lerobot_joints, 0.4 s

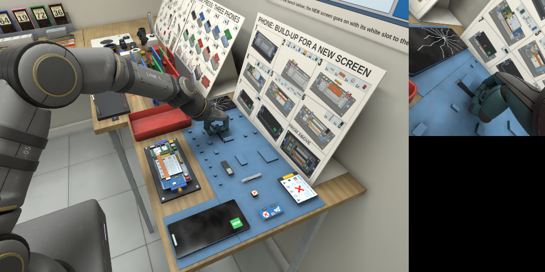R joints -50 47 -17 84 -29 26 66, 539 300 -1, 0 0 -100, 100 -3 0, 0, tips 15 33 90, 17 43 91, 5 37 60. Torso joints 477. Base. Camera 302 -228 508, 26 70 -66, 92 -38 -5
{"j1.pos": -50.4, "j2.pos": 46.5, "j3.pos": -17.4, "j4.pos": 83.7, "j5.pos": -28.6, "j6.pos": 25.9, "j7.pos": 66.4, "grip.pos": 0, "thumb_x.pos": 14.9, "thumb_y.pos": 32.5, "thumb_z.pos": 89.7, "index_x.pos": 16.5, "index_y.pos": 42.9, "index_z.pos": 91.3, "middle_x.pos": 5.5, "middle_y.pos": 36.7, "middle_z.pos": 60.4, "t1.pos": 477.2, "forward.pos": 0.0, "left.pos": 0.0, "turn_left.pos": 0.0}

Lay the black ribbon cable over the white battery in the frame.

{"j1.pos": -50.4, "j2.pos": 46.0, "j3.pos": -17.1, "j4.pos": 84.2, "j5.pos": -28.5, "j6.pos": 26.1, "j7.pos": 66.2, "grip.pos": 0, "thumb_x.pos": 15.4, "thumb_y.pos": 35.1, "thumb_z.pos": 89.5, "index_x.pos": 16.9, "index_y.pos": 40.3, "index_z.pos": 90.1, "middle_x.pos": 5.5, "middle_y.pos": 36.7, "middle_z.pos": 57.6, "t1.pos": 477.2, "forward.pos": 0.0, "left.pos": 0.0, "turn_left.pos": 0.0}
